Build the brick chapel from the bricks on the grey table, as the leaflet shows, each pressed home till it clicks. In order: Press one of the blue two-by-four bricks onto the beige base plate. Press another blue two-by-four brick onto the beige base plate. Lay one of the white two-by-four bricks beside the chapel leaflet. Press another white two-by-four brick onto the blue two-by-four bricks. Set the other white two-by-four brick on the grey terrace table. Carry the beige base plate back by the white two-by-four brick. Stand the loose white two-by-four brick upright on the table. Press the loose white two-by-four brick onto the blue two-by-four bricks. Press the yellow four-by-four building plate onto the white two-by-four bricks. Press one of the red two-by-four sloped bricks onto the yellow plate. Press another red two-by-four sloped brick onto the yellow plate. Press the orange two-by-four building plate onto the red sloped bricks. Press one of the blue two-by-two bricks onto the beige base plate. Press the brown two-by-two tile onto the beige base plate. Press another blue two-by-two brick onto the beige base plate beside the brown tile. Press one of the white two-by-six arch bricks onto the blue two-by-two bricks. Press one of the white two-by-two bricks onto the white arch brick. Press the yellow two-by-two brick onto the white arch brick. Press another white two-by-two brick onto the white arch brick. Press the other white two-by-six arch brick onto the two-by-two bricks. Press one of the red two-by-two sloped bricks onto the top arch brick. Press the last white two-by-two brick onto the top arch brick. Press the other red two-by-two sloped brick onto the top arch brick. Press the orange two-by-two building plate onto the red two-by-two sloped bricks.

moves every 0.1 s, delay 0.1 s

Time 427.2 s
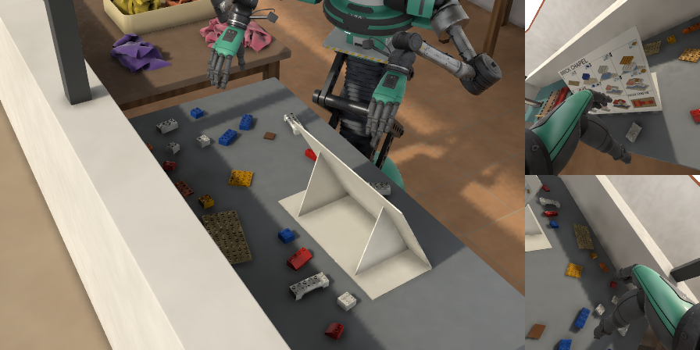C539 R481735653500600499451499413096t515488623i521606624m504606625r487607622l472604602e474725749 L582744608500600501549499587096t515512623i521394624m504394625r487393622l472396602e664736657

hold
L506500500
L516500501
L530500501
L542501501
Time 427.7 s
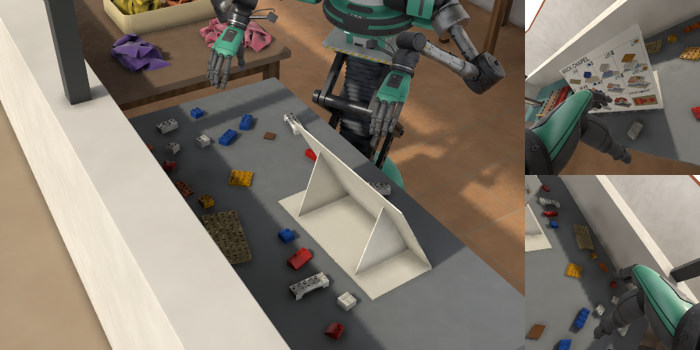C539 R481735653500600499451500413096t515488623i521606624m504606625r487607622l472604602e474725749 L586744608501600501549499587096t515512623i521394624m504394625r487393622l472396602e666736658

L551501501
L555501502
R500501501 L551500502
L541500501
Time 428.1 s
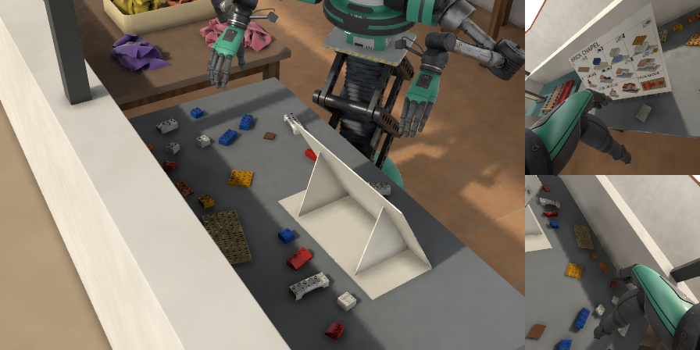C539 R481734653500600499451499413096t515488623i521606624m504606625r487607622l472604602e474725749 L607744609500600501549499587096t515512623i521394624m504394625r487393622l472396602e685730668

L528501501500500499500
L514501500
hold
hold
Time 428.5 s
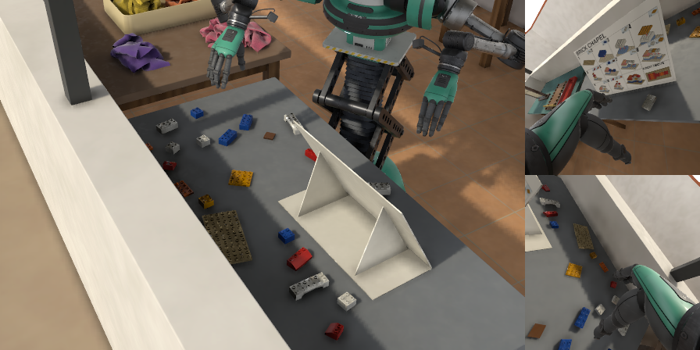C539 R481735654500600499451499413096t515488623i521606624m504606625r487607622l472604602e474725749 L617744609500600501549499587096t515512623i521394624m504394625r487393622l472396602e694725676

hold
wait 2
L500502501
hold
hold
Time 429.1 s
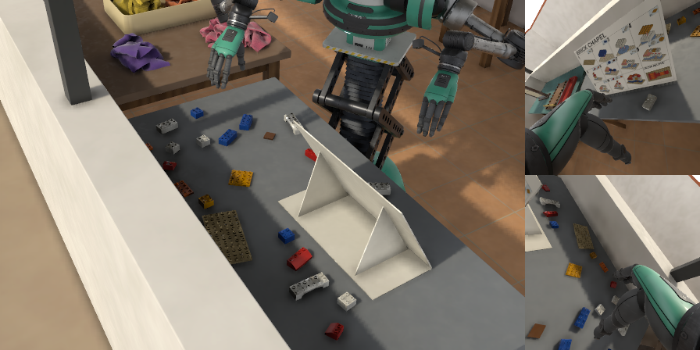C539 R481735653500600499451499413096t515488623i521606624m504606625r487607622l472604602e474725749 L617744609501600501549499587096t515512623i521394624m504394625r487393622l472396602e694725676

hold
R500503500 L500503500
R500511499e494499503 L500510499e498513499
R500521499501500500500e490503504 L500520499501500500500e496527498
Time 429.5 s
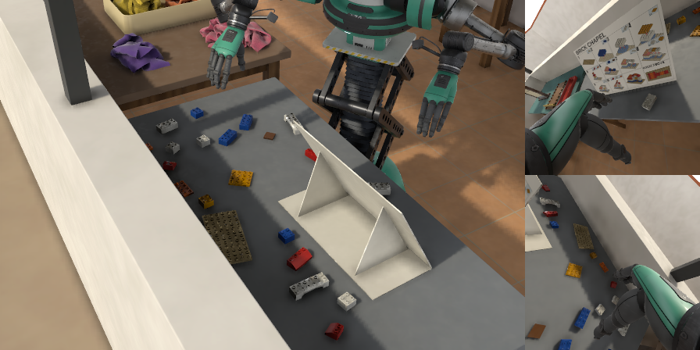C539 R481735653500600499451499413096t515488623i521606624m504606625r487607622l472604602e474725749 L617745609501600501549499587096t515512623i521394624m504394625r487393622l472396602e694725676

R499529499e489511503 L499529500e494537497
R499530499e490516503 L499530499e494539499
R499528500500500499500e491518502 L500527500e495537499
R500522501e492519500 L501522501e495535497
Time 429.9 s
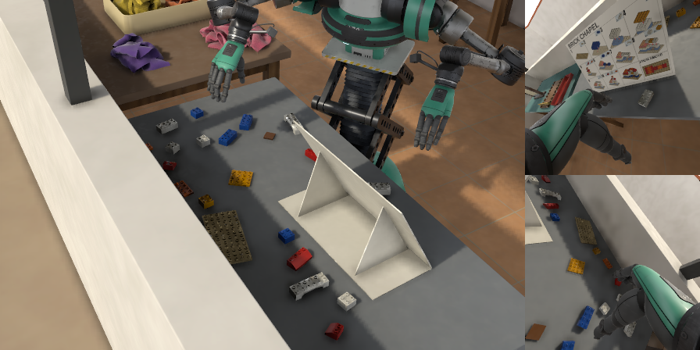C539 R481747653500600500451500413096t515488623i521606624m504606625r487607622l472604602e470728751 L617756608501600502549498587096t515512623i521394624m504394625r487393622l472396602e692739675

R501518501e493520498 L500519501e494534496
R501512501499500501500e493518497 L500514501e494531494
R501504501e495508499 L501505501499500500500e495521495
R500499502
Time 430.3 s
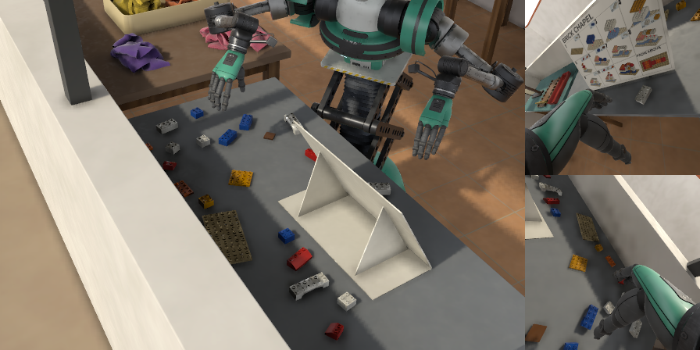C539 R481754653500600500451500413096t515488623i521606624m504606625r487607622l472604602e467736751 L617763609501600501549498587096t515512623i521394624m504394625r487393622l472396602e690753674

hold
hold
hold
hold
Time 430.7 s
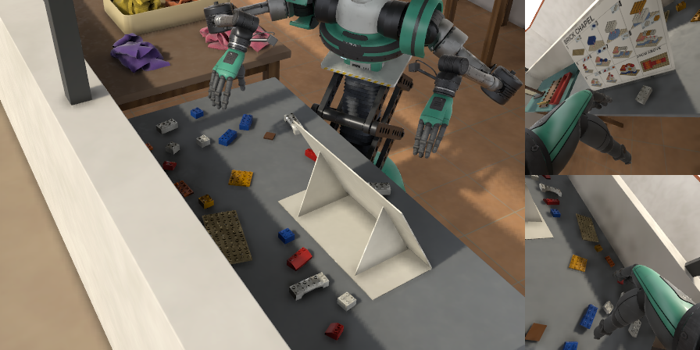C539 R481752654500600499451499413096t515488623i521606624m504606625r487607622l472604602e467736751 L617762609501600500549499587096t515512623i521394624m504394625r487393622l472396602e689755673

R500502499 B502503499
B506509497
B511516494
B516523491
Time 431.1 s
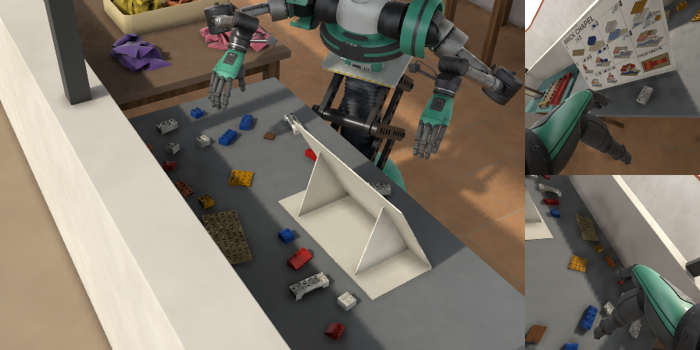C539 R481753652500600499450499413096t515488623i521606624m504606625r487607622l472604602e467736749 L617762607501600500549499587096t515512623i521394624m504394625r487393622l472396602e690755672

B521530488
B526537486
B529542484
B532547482
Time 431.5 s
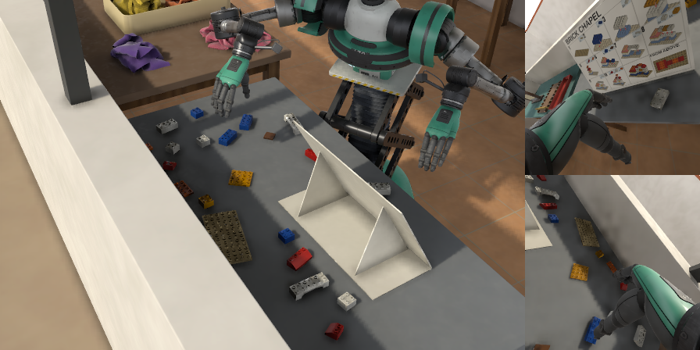C539 R484753642500600499447499415096t515488623i521606624m504606625r487607622l472604602e473736741 L619762592501600500552499585096t515512623i521394624m504394625r487393622l472396602e693755656

B536551480
B539555479
B541557478
B542560477
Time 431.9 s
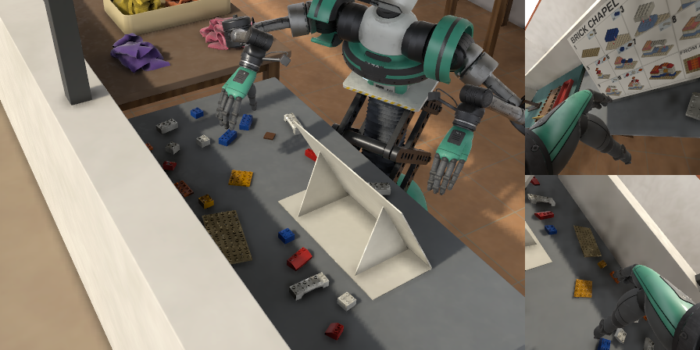C539 R489753625500600499442499418096t515488623i521606624m504606625r487607622l472604602e483736725 L621762567501600500557499582096t515512623i521394624m504394625r487393622l472396602e698755628

B543561476
B544562476
B543561477
B542560477
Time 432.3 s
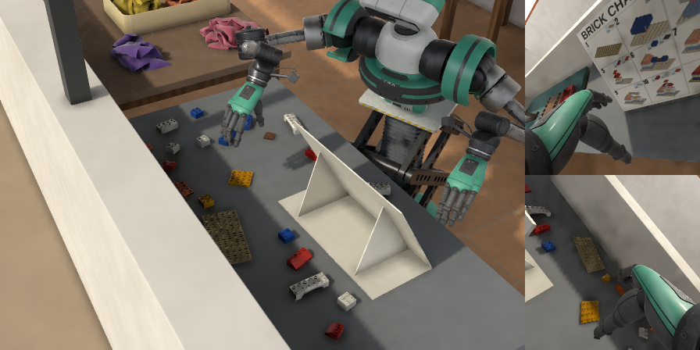C539 R494753604500600499437499422096t515488623i521606624m504606625r487607622l472604602e494736705 L621762538501600500563499578096t515512623i521394624m504394625r487393622l472396602e702755594

B541558478
B539555478
B536551480
B533547482
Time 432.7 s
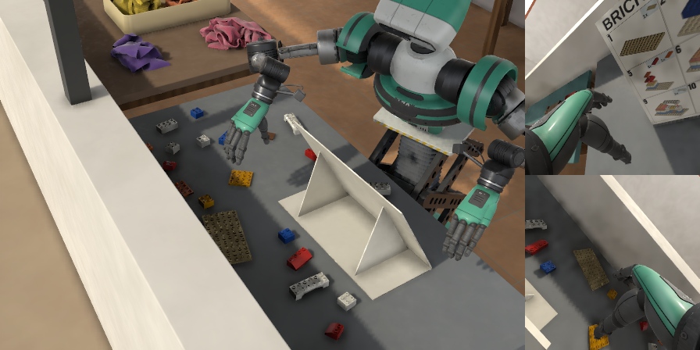C539 R496753585500600500432500426096t515488623i521606624m504606625r487607622l472604602e504736685 L619763510501600501567499574096t515512623i521394624m504394625r487393622l472396602e704755561

B529542484
B525536486
B521530488
B516524491
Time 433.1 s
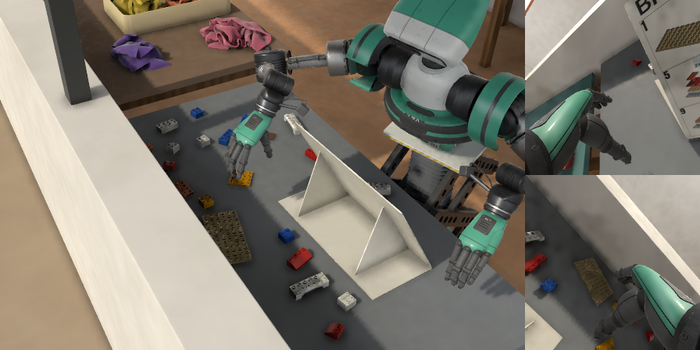C539 R497753571500600500429500430096t515488623i521606624m504606625r487607622l472604602e509736670 L617763491501600501571499571096t515512623i521394624m504394625r487393622l472396602e703755537

B511517494
B506509497
hold
hold
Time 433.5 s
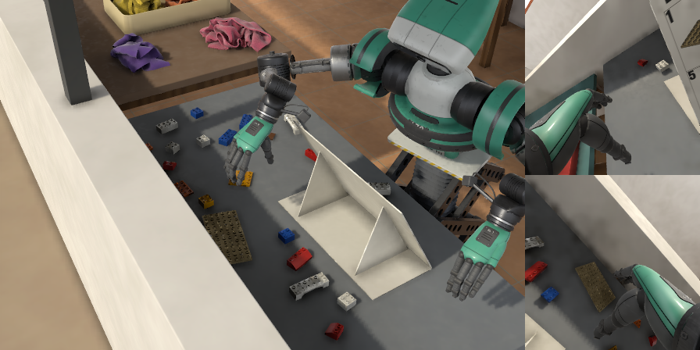C539 R498753566500600500428500431096t515488623i521606624m504606625r487607622l472604602e512736663 L616763484501600501572499570096t515512623i521394624m504394625r487393622l472396602e703755526

hold
hold
hold
hold
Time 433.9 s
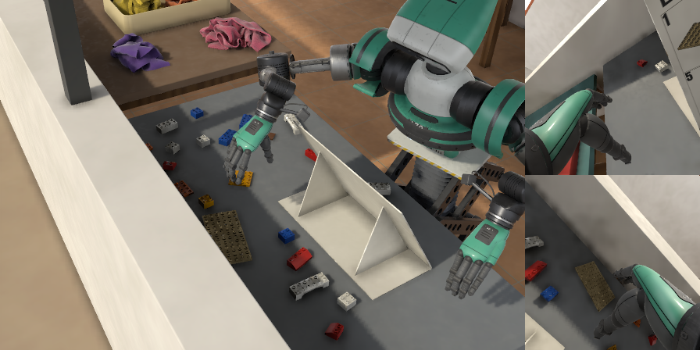C539 R498753566500600500428499431096t515488623i521606624m504606625r487607622l472604602e512736664 L616763485501600500572499570096t515512623i521394624m504394625r487393622l472396602e703755527

hold
hold
Rm500499500
Ri498500500m500488501r500494501l500499500
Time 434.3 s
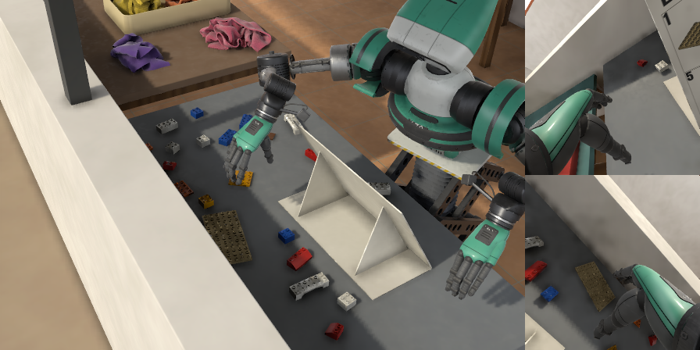C539 R498753566500600500428499431096t515488623i521606624m504606625r487607622l472604602e512736663 L616763485501600500572499570096t515512623i521394624m504394625r487393622l472396602e703755526

Ri496500500m500457488r500467498l502482507
Ri495500500m502442464r502438474l505451500
Rm502455454r502444453l507437475
Ri498500500m502479464r503467451l505454453
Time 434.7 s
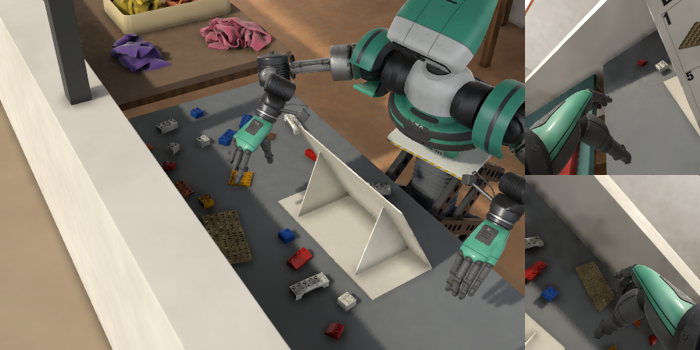C539 R498753566500600500428499431077t515488623i517605624m504554603r487557610l474570608e512736663 L616763485501600500572499570096t515512623i521394624m504394625r487393622l472396602e703755526

Rr502492471l503482460
Rm500498493l500499479
Rm500499496l501500496
R497501503500502500500t500505501i499495501r500501496l501501496
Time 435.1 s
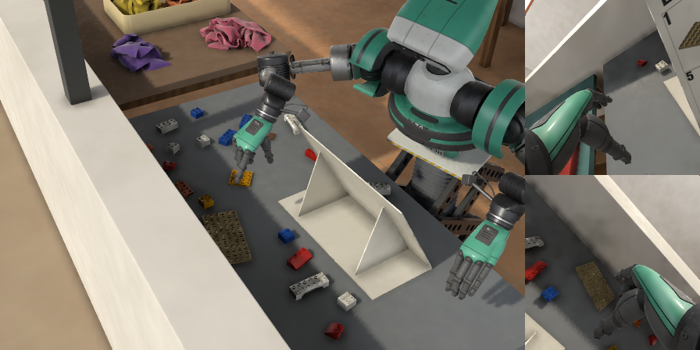C539 R498753566500600500428499431072t515488623i516605624m506544577r490539570l478538562e512736663 L616763485501600500572499570096t515512623i521394624m504394625r487393622l472396602e703755526

R492503508500508500500t500510501i499489501
R485505514500515500500t500512501i500492501l500501498
R478507521500522500500t500506500i500494500
R473508527500527500500t500505500i500495500
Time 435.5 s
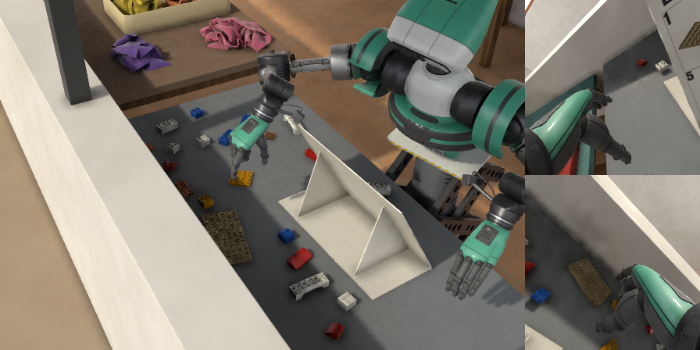C539 R493754570500600499419500442056t515498624i515596625m506543575r490540567l479539559e512736665 L616763485501600500572499570096t515512623i521394624m504394625r487393622l472396602e703755526

R471510532501532500500t500510501i500488501m500500499r500500499l500500499
R471511535501534500500t500503500i500498500l501500500
R472511536501535501500l500500501
R475511537501535501500l500500501
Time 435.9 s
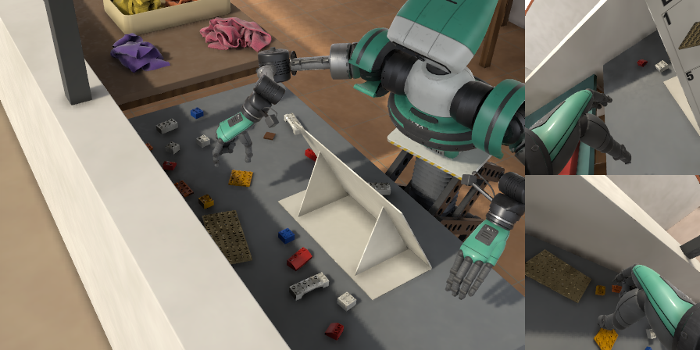C539 R481758583500600500401500483046t515505625i515588626m506543574r490540566l479539559e512736669 L616763485501600500572499570096t515512623i521394624m504394625r487393622l472396602e703755526

R478511537501536500500
R480511538501536500500e500491506
R483511539501535500500e500486508
R486510540501535500500e500485509
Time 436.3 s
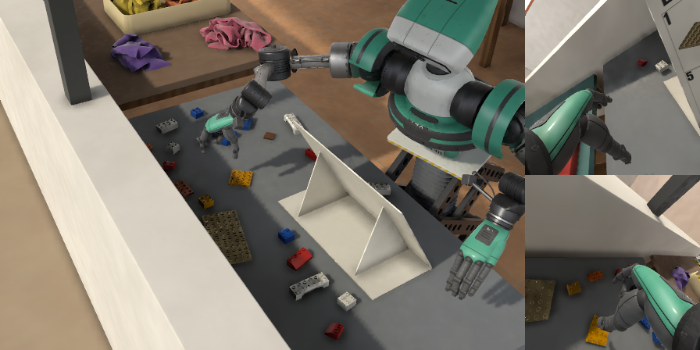C539 R473762599500600500406500533050t515503624i515591625m506543574r490540566l479539560e513735672 L616763485501600500572499570096t515512623i521394624m504394625r487393622l472396602e703755527

R488511540501535500500e500482508
R490511540501535500500e500474508
R493510541500535500500e502471511
R496510543500536500500e503473510
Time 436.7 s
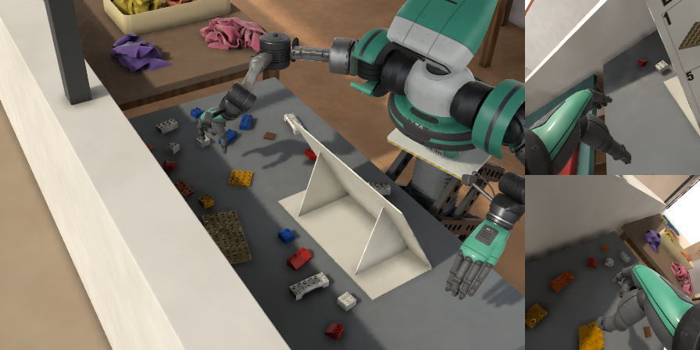C539 R468766615500600500432500574050t515503624i515591625m506543574r490540566l479539560e513727676 L616763485501600500572499570096t515512623i521394624m504394625r487393622l472396602e703755526

R498511544501536500500e504477510
R501512544501535499500e505480511
R504513544501535499500e505486512
R506512544500535500500e506489515
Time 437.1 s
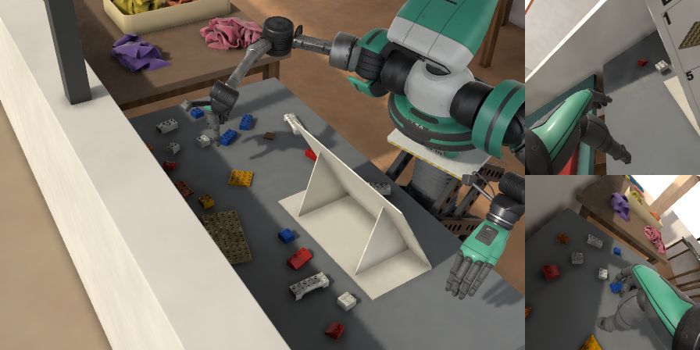C539 R467771632501600500476500597050t515503624i515591625m506543574r490540566l479539560e515717680 L616763485501600500572499570096t515512623i521394624m504394625r487393622l472396602e703755526

R509514545501535500500e507494517
R511513544500534499500e508497519 Le501498501
R512515541500531499500e509501519 Le500499499
R511517534500526499500e508507518
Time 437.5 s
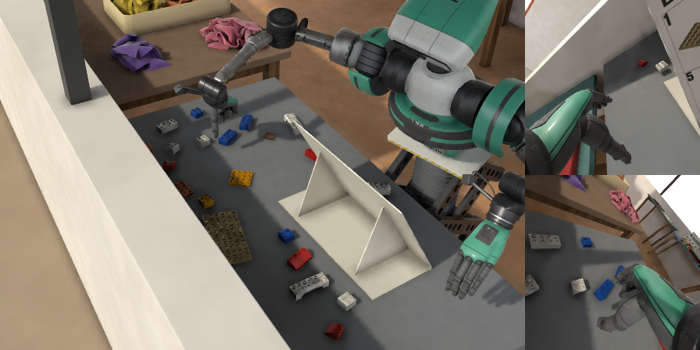C539 R471776651501600499525501597050t515503624i515591625m506543574r490540566l479539560e518714687 L616763485501600500572499570096t515512623i521394624m504394625r487393622l472396602e703754527

R509517525501519500500e506511514
R506516516501512500500e505511508
R503513508e502508504
R501508502
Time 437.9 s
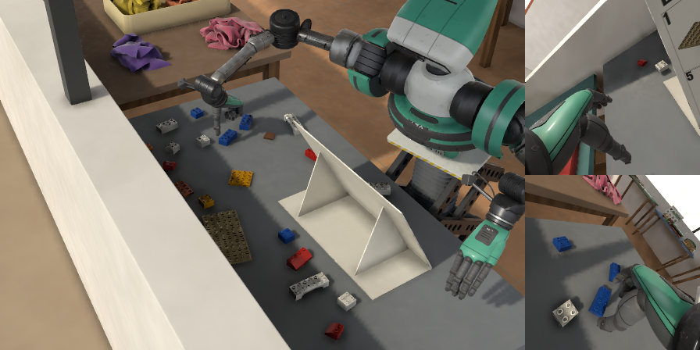C539 R474783660501600499548500588050t515503624i515591625m506543574r490540566l479539560e520718694 L616763485501600500572499570096t515512623i521394624m504394625r487393622l472396602e703755526

R501504500500500500500
hold
R500501500
hold
R501505500
R504514500
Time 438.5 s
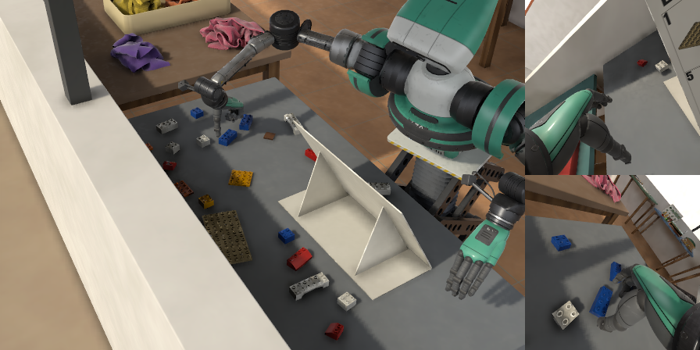C539 R474784660501600499548500588050t515503624i515591625m506543574r490540566l479539560e520719694 L616763485501600500572499570096t515512623i521394624m504394625r487393622l472396602e703755526

R505521500501500501500
R503520500
R501515500t500506500i500494500
R500510500
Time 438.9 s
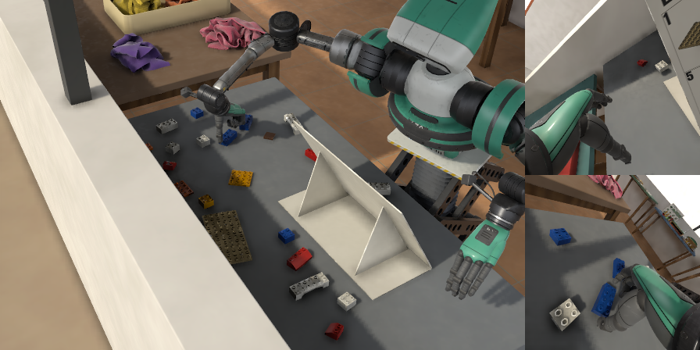C539 R476790660500600500548500588050t515503624i515591625m506543574r490540566l479539560e520720693 L616763485501600500572499570096t515512623i521394624m504394625r487393622l472396602e703755526

R500506500i500494500
Rt500505500i500494500
Rt500505500i500494500
Rt500501500i500499500
Rt500517499i501484499m500500499r500500499l500500498
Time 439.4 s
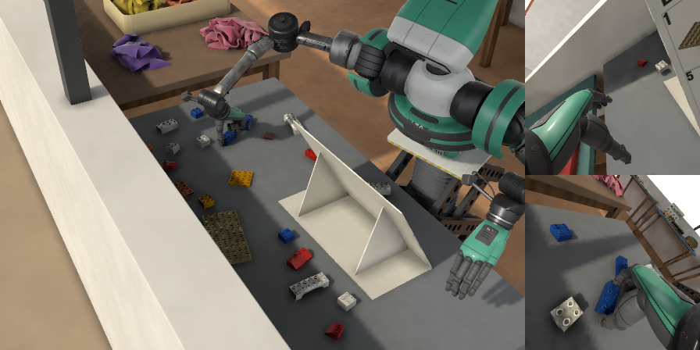C539 R476793660500600500548500588040t515508624i515584625m506543574r490540566l479539560e520720693 L616763485501600500572499570096t515512623i521394624m504394625r487393622l472396602e703755526

Rt502535494i503466493m500500497r500500497
Rt504549485i506453484l501500497
Rm500500497r500500497
Rt504549484i507452483m501500497r500500497l501501497
R500497500m501500497
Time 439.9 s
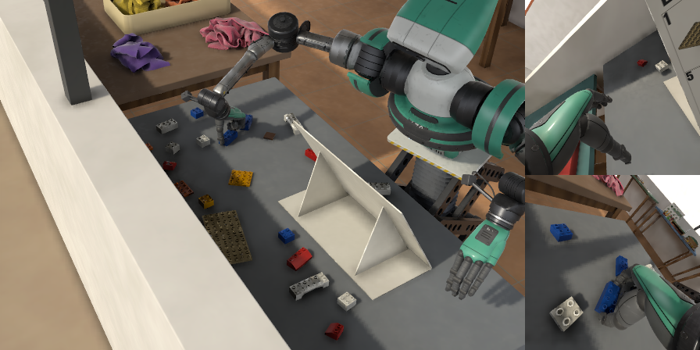C539 R476793660500600500548500588036t516512624i513583625m506543571r490540562l479539557e520720693 L616763485501600500572499570096t515512623i521394624m504394625r487393622l472396602e703755526

R500489499t504546485i508450483m500500497r500500497l500500498
R500480491500505500500i506448482m500500497r500500497l500500498
R501476478500513499500
R501477462500521499500m500500497r500501498l500501498
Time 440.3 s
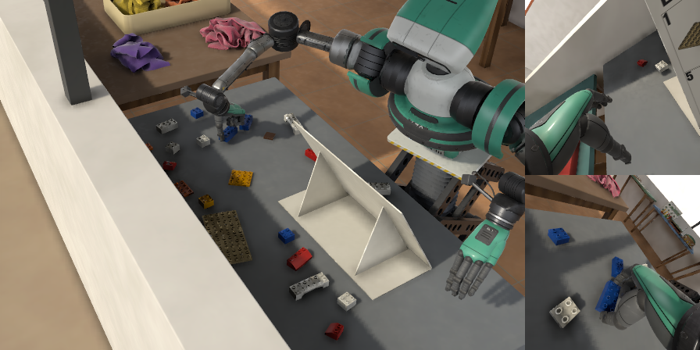C539 R476787658500600500552500585036t515514624i513585625m506543567r491540559l479540554e520720693 L616763485501600500572499570096t515512623i521394624m504394625r487393622l472396602e703755526

R501483448500528498500
R501489440500533498500
R501494437500536498500t503545485m500501498r499501499l500501498
R501496437500536498500
